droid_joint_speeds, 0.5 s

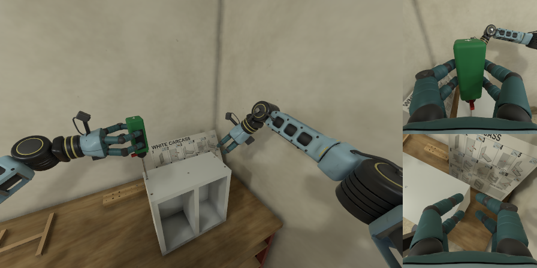R joints 96 23 -83 48 -72 68 -123, 690 -105 348, 35 51 -79, 83 -56 0, 20, tips 18 -18 131, 19 18 131, -19 18 131, -19 -19 131. L joints 53 68 -38 101 146 -42 29, 552 188 471, 45 -89 -2, -89 -45 -2, 35, tips 19 24 129, 19 -27 131, -19 -26 131, -19 25 131. Torso joints 791. Base. Head -1 27. Camera 141 -2 682, 89 -1 -45, -1 -100 0

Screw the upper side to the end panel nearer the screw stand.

[0.00, 0.00, 0.00, 0.00, 0.00, 0.00, 0.00, 0.83, 0.000, 0.000, 0.000, 0.000, 0.000, 0.000, 0.000, 0.000, 0.000, 0.000, 0.000, 0.000, -0.01, 0.00, 0.00, 0.00, 0.00, 0.00, -0.01, 0.82, 0.000, 0.000, 0.000, 0.000, 0.000, 0.000, 0.000, 0.000, 0.000, 0.000, 0.000, 0.000, 0.000, 0.000, 0.000, 0.000, 0.00, 0.00]
